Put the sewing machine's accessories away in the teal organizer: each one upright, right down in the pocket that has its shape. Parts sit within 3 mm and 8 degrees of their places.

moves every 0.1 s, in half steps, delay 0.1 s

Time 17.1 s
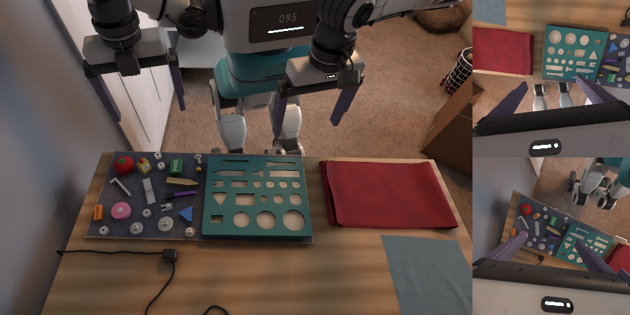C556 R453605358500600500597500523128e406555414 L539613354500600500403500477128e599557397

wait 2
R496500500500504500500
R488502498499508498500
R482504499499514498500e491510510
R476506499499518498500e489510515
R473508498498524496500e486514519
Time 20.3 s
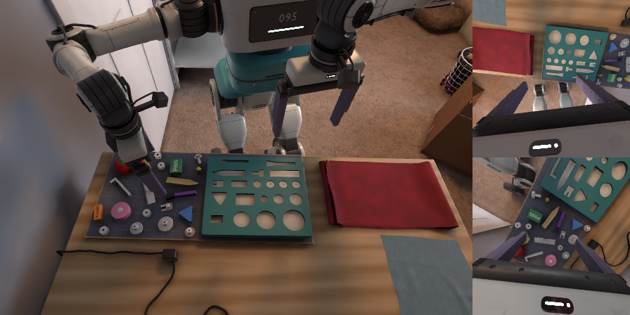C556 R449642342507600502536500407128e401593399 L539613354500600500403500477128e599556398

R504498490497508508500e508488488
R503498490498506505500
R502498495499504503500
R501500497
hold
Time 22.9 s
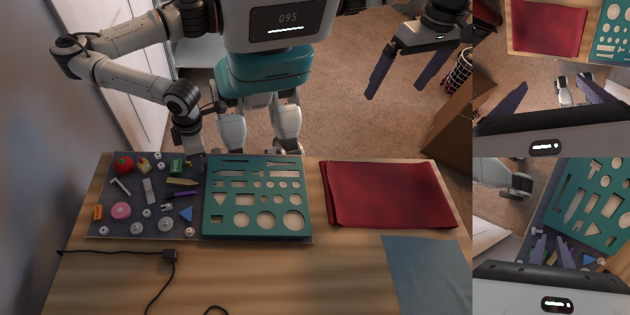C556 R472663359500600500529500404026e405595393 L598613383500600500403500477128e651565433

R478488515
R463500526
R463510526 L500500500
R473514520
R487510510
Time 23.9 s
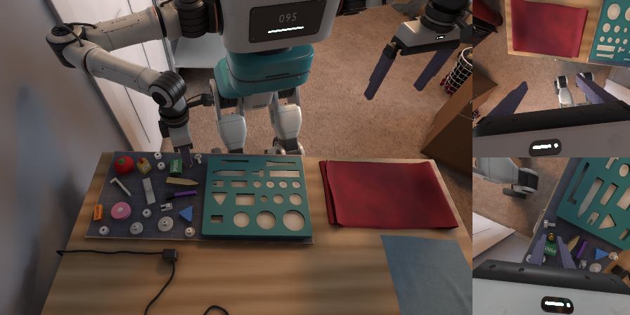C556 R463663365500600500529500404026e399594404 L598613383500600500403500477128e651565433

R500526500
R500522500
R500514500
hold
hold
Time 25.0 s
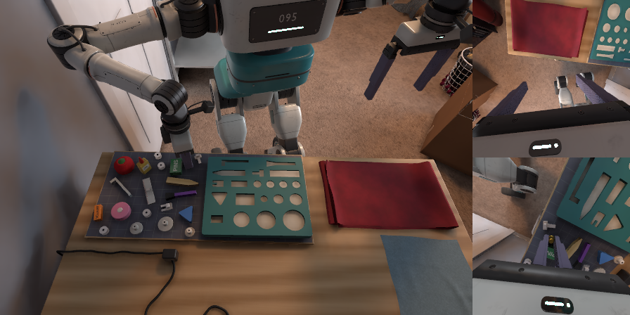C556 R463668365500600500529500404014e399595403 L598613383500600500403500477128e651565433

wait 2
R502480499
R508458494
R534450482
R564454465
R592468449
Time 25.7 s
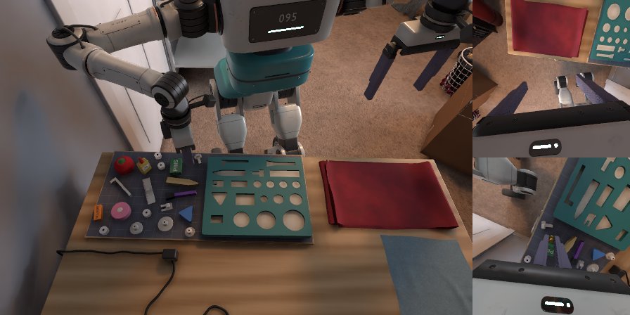C556 R466661363500600500529500404014e401595400 L598613383500600500403500477128e651565433

R609486440e586492393 Le501500502
R616496435
R618498434499500498500
R617500437
R613504439
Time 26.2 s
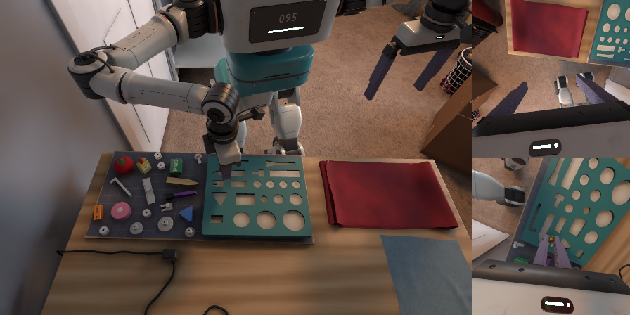C556 R495656347499600501529501404014e426593372 L598613383500600500403500477128e651565433

R599514446
R577524456
R543528474
R515526489
R500518496
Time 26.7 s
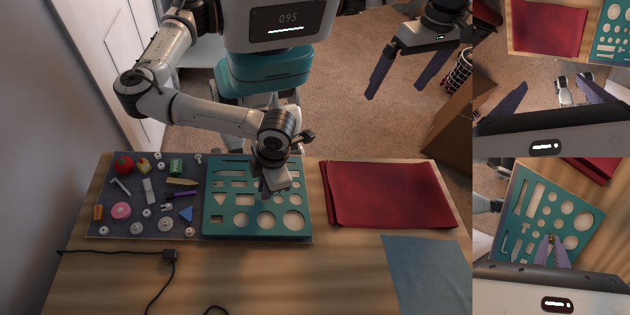C556 R519660335499600501529501404014e449595362 L599614383500600500403500477128e651565433

hold
hold
hold
R498500501
R498502501
R500510500
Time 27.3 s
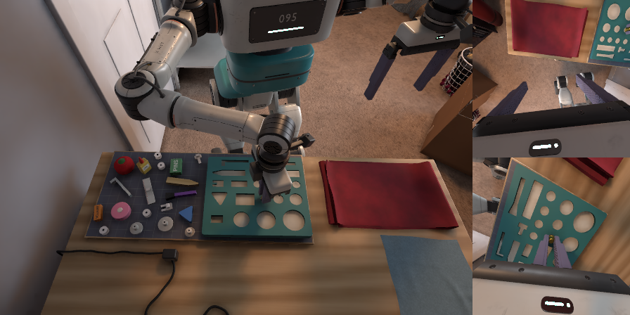C556 R519663334500600500529500404014e449596362 L598613383500600500403500477128e651565433

R500516500
R500512500
hold
hold
R500500500500500500510
R500500500500500500508
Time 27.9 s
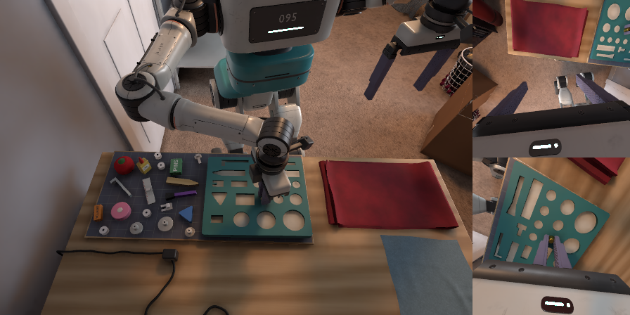C556 R519665334500600500529500404014e449597362 L598613383500600500403500477128e651565433

hold
hold
hold
hold
R500496500
R500480500
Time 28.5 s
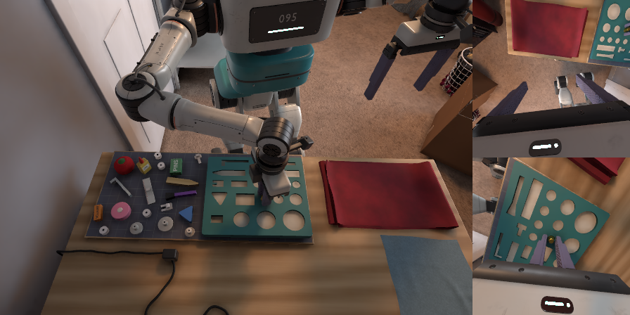C556 R519665334500600500529500404022e449597362 L598613383500600500403500477128e651565433

R497464499
R486458493500508500500
R466462486500520500500
R429476469500542500500
R393490451500564500500e434490525
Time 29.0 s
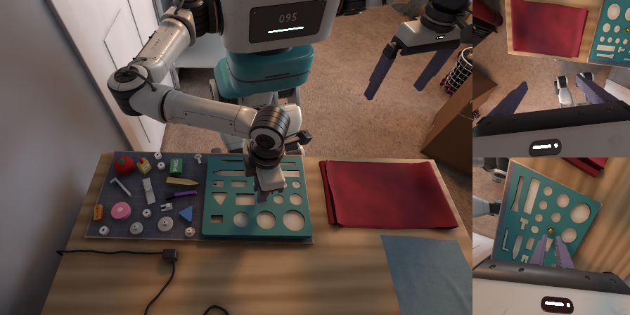C556 R513656332500600500518500402022e446594363 L599613383500600500403500477128e651565433

R373500442500578500500e425492533
R368506442500582500500
R371520443500578500500
R381534447500572500500
R416538463501552502500
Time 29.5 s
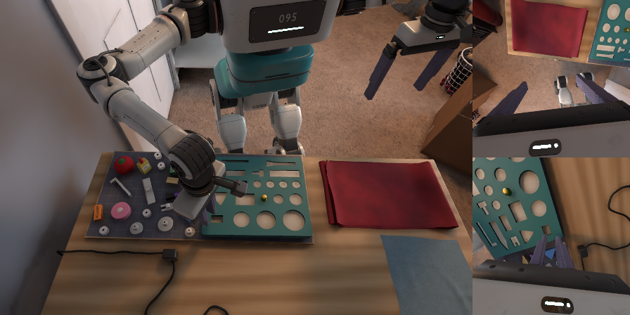C556 R479658316501600500447501415022e428593371 L598613383500600500403500477128e651565433

R452530478499528503500
R481518491499510503500
hold
hold
hold
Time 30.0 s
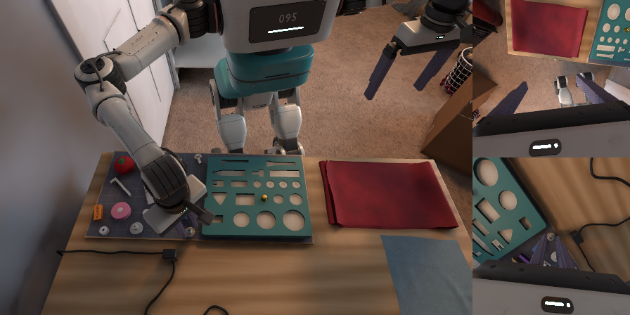C556 R469664312500600500432500427022e425596373 L598613383500600500403500477128e651565433

hold
R501510502499500498500
R501518502
R498522501500502500500
R500520500
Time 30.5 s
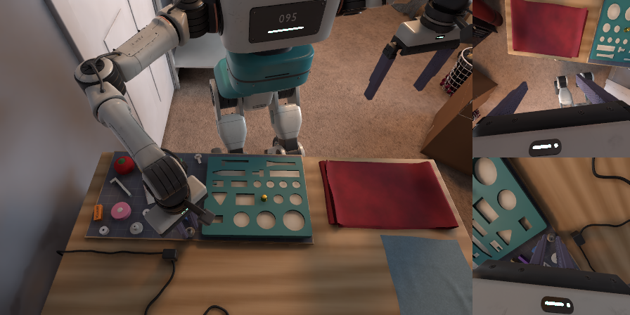C556 R469666312500600500432500427022e425597373 L598613383500600500403500477128e651565433

hold
R500502500
R500500500500500500485
hold
hold
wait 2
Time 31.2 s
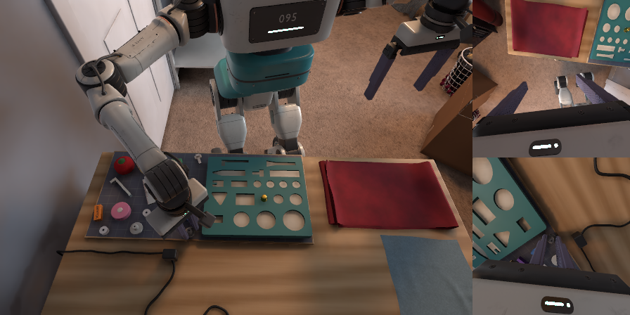C556 R469668312500600500431500427017e425598373 L598613383500600500403500477128e651565433

hold
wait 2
R500476500500500500504
R503450501
R513436505
R531438511
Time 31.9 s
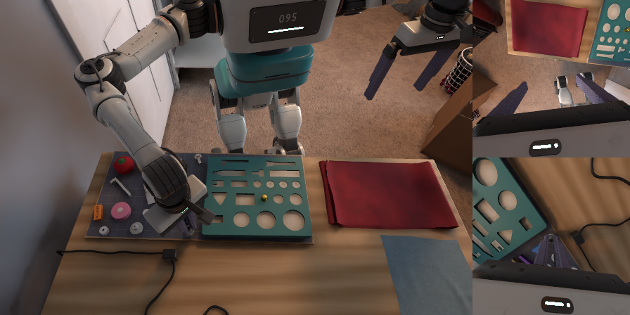C556 R470663312500600500431500427012e425596373 L598613383500600500403500477128e651565433

R566448523
R599464535
R618482545e552488470
R625494546e561492469
R625500546e566494471
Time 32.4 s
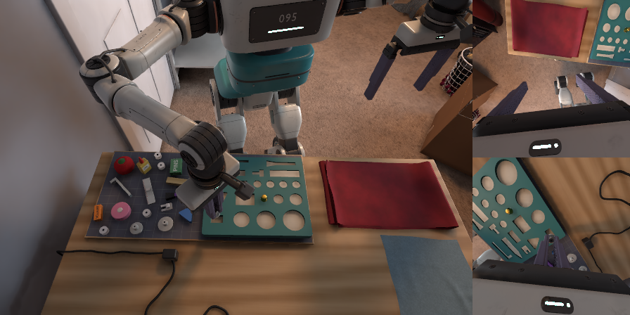C556 R490651320500600500431500427012e433591368 L598613383500600500403500477128e651565433

R624504544
R620506544
R609512540
R577530529
R544546517
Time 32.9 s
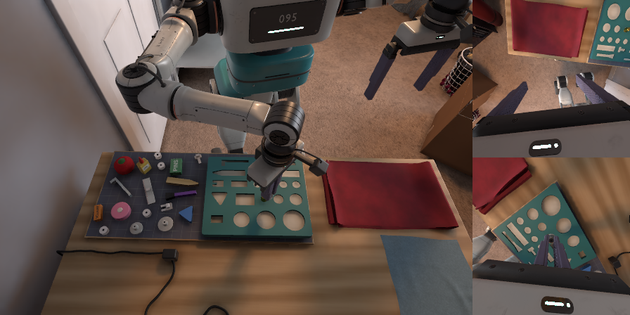C556 R523652332499600500431500427012e454591361 L598613383500600500403500477128e651565433

R518548506
R504538500
R499520498
R499506498500498500500
R500500500
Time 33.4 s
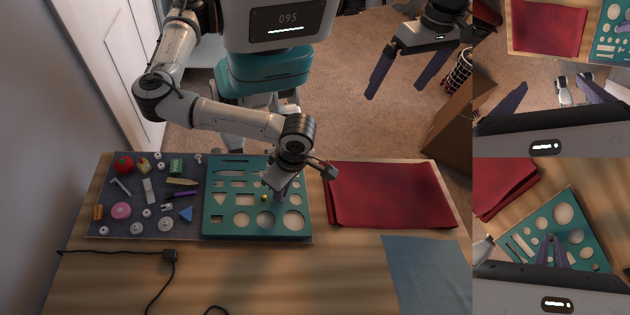C556 R529662334500600500431500427012e458596360 L598613383500600500403500477128e651565433

hold
hold
R500500500
R500504500
R500510500
R500514500
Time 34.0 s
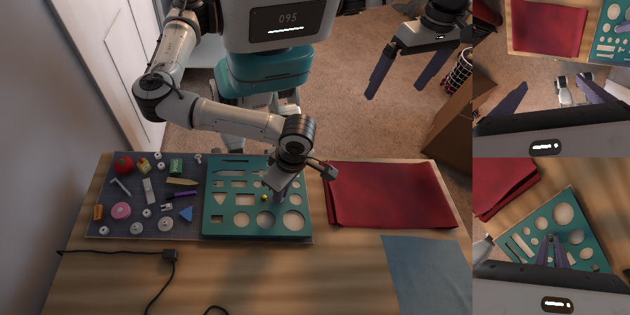C556 R529663334500600500432500427012e458596360 L598613383500600500403500477128e651565433

R500510500
hold
hold
R500500500500500500510
R500500500500500500506
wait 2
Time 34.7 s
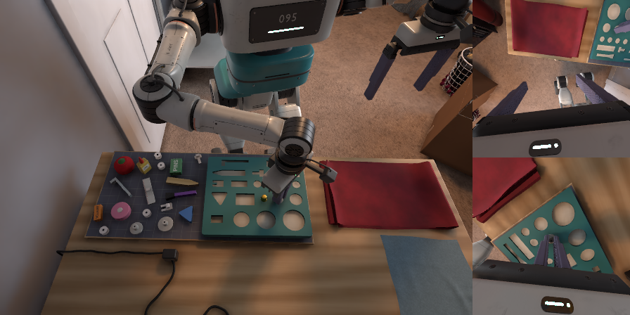C556 R529665334500600500432500427020e458597360 L598613383500600500403500477128e651565433

hold
hold
R500492500
R500474500
R493464499500500500504
R479466496
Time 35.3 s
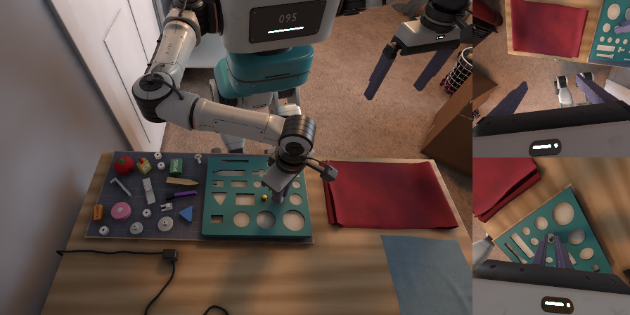C556 R529662334500600500432500427018e458596360 L598613383500600500403500477128e651565433

R450476488
R414490479
R386498475
R373502474
R370502473
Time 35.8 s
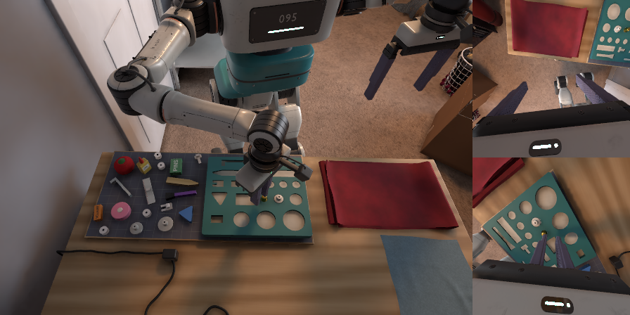C556 R511657330500600500432500427022e444593363 L598613383500600500403500477128e651565433

R370500473
R372500472
R372500472e435496542
R372508472e443496541
R376520473e453502539
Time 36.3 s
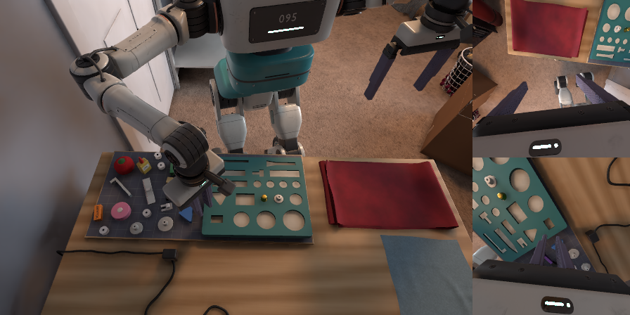C556 R475657323501600500432501427022e422594375 L598613383500600500403500477128e651565433

R402530477
R438530486
R469522493
hold
hold
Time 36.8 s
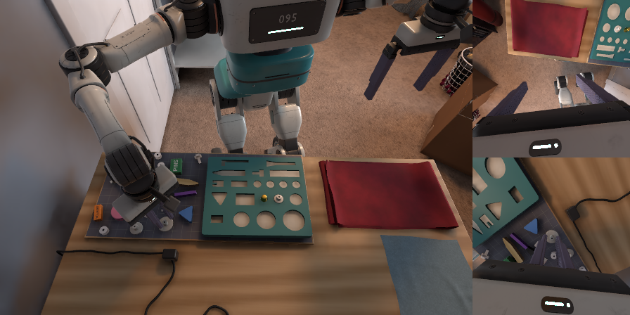C556 R453663318501600501432501427022e414595382 L598613383500600500403500477128e651565433

hold
hold
R500510500
R500520500
R500524500
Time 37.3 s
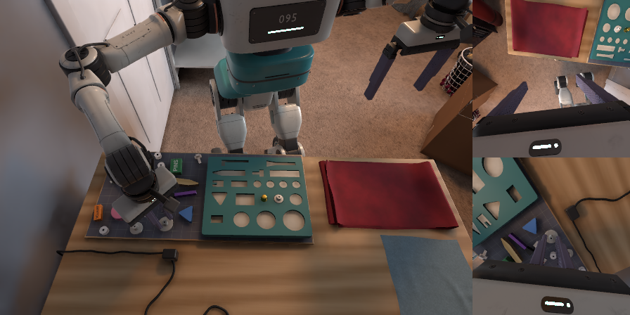C556 R453664318500600500432500427022e414596382 L598613383500600500403500477128e651565433

R500520500
R501512502
hold
hold
R500498500500502500485
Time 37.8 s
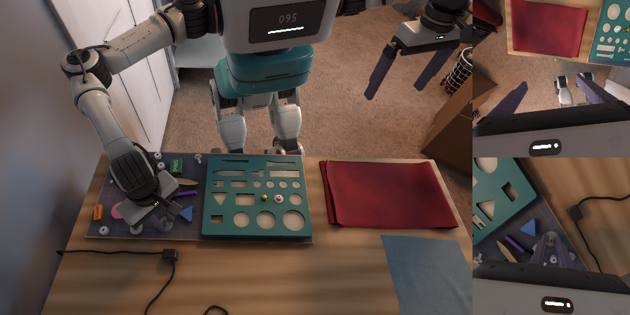C556 R453669318500600500432500427022e414597382 L598613383500600500403500477128e651565433

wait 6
R500500500500500500504
hold
hold
hold
hold
hold
R502480499
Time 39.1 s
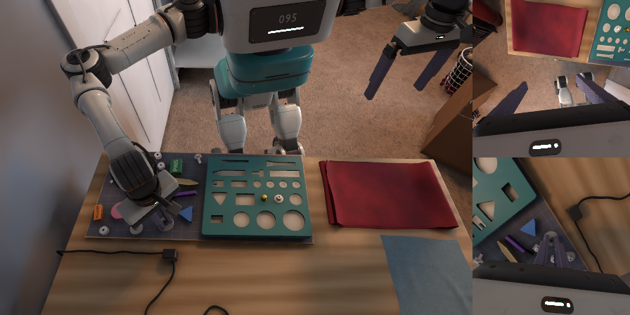C556 R453668318500600500431500427012e414597382 L598613383500600500403500477128e651565433

R511458500
R539450501
R574456502
R607470504
R629486503
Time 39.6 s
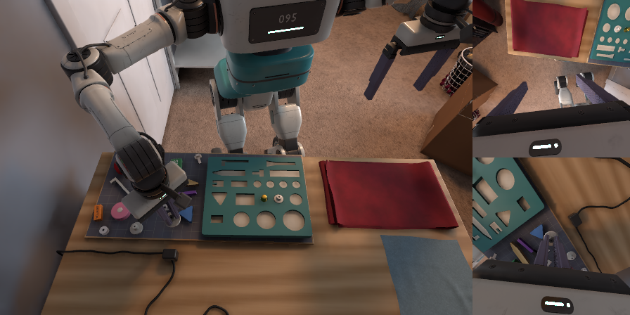C556 R461659318500600500431500428012e417594379 L598613383500600500403500477128e651565433

R636496505e574494448
R633500504e580494452
R616510504499498498500e573502462
R590522504e558508474
R550526501499500498500
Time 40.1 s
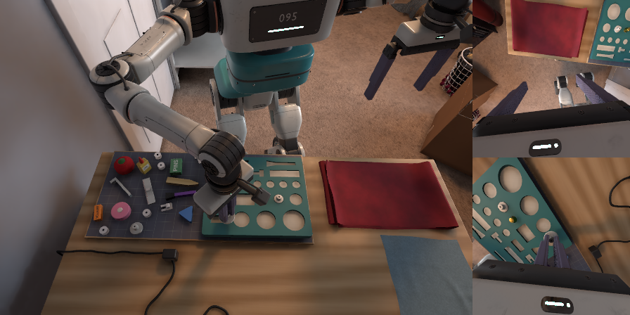C556 R496658319499600500432500427012e438593366 L599614383500600500403500477128e651565433

R517522499
R503514501
R500506500
hold
hold
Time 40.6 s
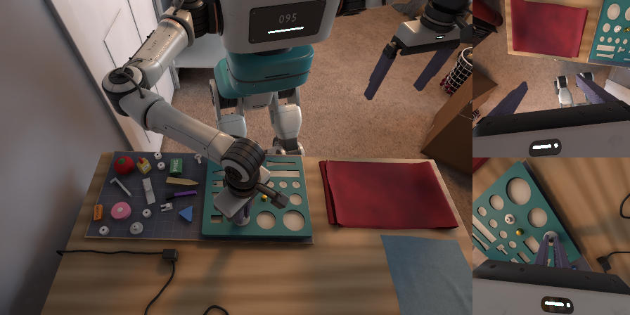C556 R503662319500600500432500427012e442595364 L598613383500600500403500477128e651565433

hold
R498504501
R498510501
R500514500
hold
R500502500
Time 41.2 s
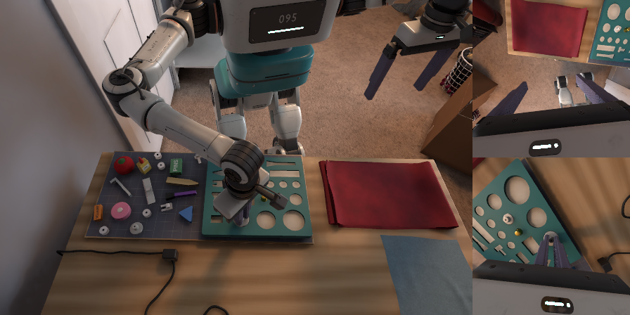C556 R503664319500600500432500427012e442596364 L598613383500600500403500477128e651565433

hold
hold
R500500500500500500510
R500500500500500500506
hold
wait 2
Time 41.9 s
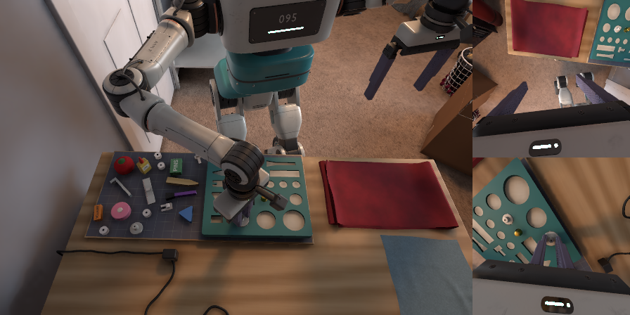C556 R503665319500600500432500427020e442596364 L598613383500600500403500477128e651565433

hold
R498488501
R496468502500498500500
R476452510500486500500
R443448525500466500500
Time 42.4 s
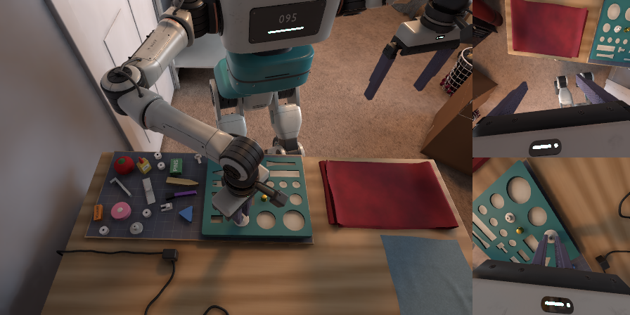C556 R502660320500600500433500426018e442595364 L598613383500600500403500477128e651565433

R409462542500446500500
R382488555500428500500
R368518558500420500500
R368544558501420502500
R395552550501436502500
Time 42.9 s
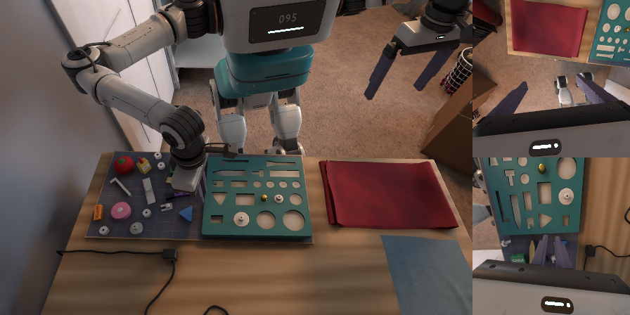C556 R473657333501600499487499401018e418593379 L598613383500600500403500477128e651565433

R436544533503460501500
R467530515503478501500
R487514505
hold
hold
